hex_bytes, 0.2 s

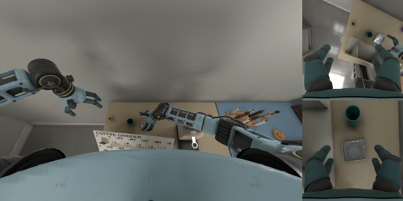R -29 752 236, -39 92 4, 11 1 99, 101, tips 19 -59 131, 19 58 131, -19 59 131, -19 -59 131. L -297 466 215, 0 100 0, 94 0 34, 102, tips 19 59 131, 19 -59 131, -19 -59 131, -19 59 131. Base. Head 0 62. Camera 1591, 0 88 47, 100 0 0

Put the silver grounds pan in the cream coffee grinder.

81B8058A582E8327811728008008008008008008008008008008008008037FC80280080080015D800800800800800800800800800800800800800800800800800
